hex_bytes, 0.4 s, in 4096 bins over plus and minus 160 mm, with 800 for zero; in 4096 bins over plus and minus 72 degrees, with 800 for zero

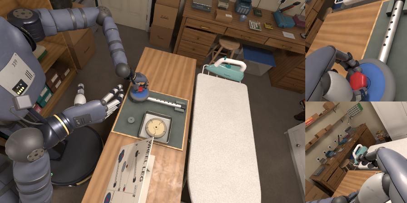R -113 398 296, 5 27 96, 100 -7 -4, 96, tips 15 -12 123, 21 106 124, 4 106 125, -13 107 122, -28 104 102. L 14 780 595, -1 100 0, -84 -1 -55, 29, tips 17 -25 124, 23 -68 125, 6 -70 125, -10 -40 64, -21 -39 58. Camera 888, 10 83 54, 99 -11 0

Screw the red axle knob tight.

8008008008008008000008008008008008008008008008008008008008008008007EA81080D805806CBCDDB8037C07CF7FF8497E77FB83C7E18028007CB8067FA7D3
